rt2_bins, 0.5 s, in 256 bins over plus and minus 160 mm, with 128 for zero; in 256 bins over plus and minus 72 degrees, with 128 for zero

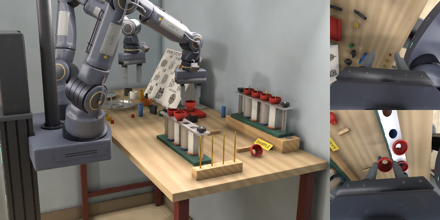R 448 -224 173, 1 0 -100, -97 25 -1, 44. L 331 88 206, 0 0 -100, -96 -27 0, 57. Base. Camera -265 -1573 549, 40 88 -26, 91 -41 0

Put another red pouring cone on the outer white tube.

0 95 48 124 128 128 128 176 128 128 128 128 128 128 123 128 128 128
